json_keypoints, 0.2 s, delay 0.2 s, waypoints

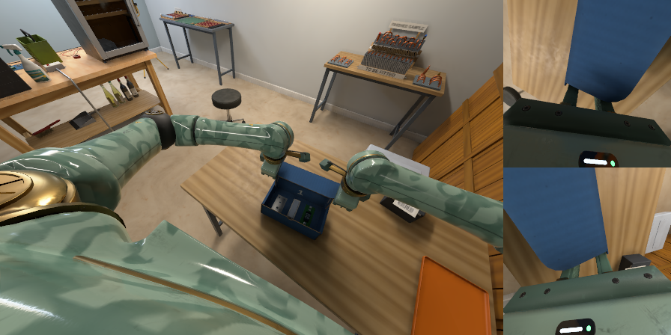R 470 -92 183, 29 -2 -96, 96 -6 29, 26. L 473 133 183, 29 1 -96, -96 -2 -29, 26. Base. Camera 105 35 663, 55 29 -78, 46 -89 0
{"right": {"points": [435.1, -89.0, 297.4, 447.6, -90.6, 175.8, 491.9, -93.1, 189.3]}, "left": {"points": [437.5, 131.3, 297.8, 450.6, 132.1, 176.3, 494.7, 133.0, 189.8]}, "base": [0.0, 0.0, 0.000]}

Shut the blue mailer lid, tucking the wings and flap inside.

{"right": {"points": [357.4, -83.4, 248.7, 403.9, -84.8, 135.7, 442.5, -86.5, 161.0]}, "left": {"points": [360.9, 129.6, 248.6, 407.7, 128.5, 135.8, 446.1, 129.0, 161.1]}, "base": [0.0, -0.2, 0.000]}
